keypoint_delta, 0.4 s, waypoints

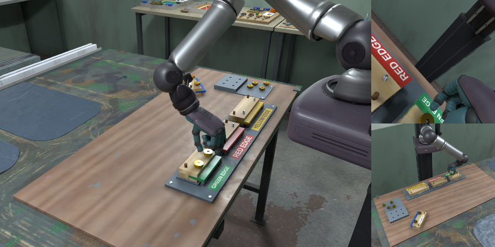R 72 534 790, -1 100 0, 97 1 -23, 19, tips 15 23 124, 16 71 125, 6 43 74, -10 41 65, -22 39 59. Base. Camera 602, 1 50 87, 100 -1 0

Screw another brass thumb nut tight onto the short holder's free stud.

R497506499506501486499501515t500500500i500501501m500500500r500500500l500500500 B500500500
